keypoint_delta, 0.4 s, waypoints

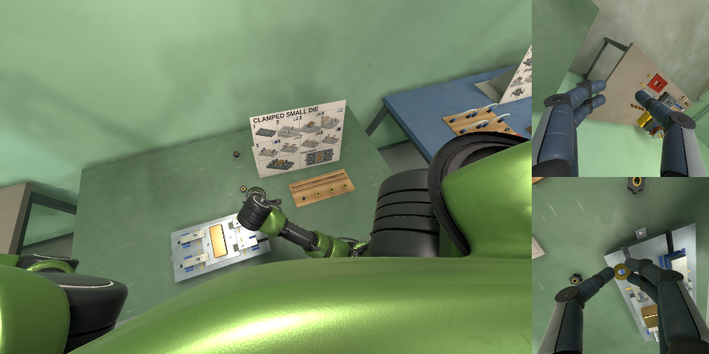R -30 733 208, 1 100 0, 3 0 -100, 14, tips 0 -16 145, 12 14 146, -12 16 146. L -795 372 -88, -33 92 -20, -60 -37 -71, 40, tips 0 29 146, 12 -28 147, -12 -28 147. Base. Camera 856, 0 90 43, 100 0 0

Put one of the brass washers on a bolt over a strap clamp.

R404501460493501483503500513t500509497i500492497m500493497 L500500499503501506498498499i500500500m500500500 B500500500
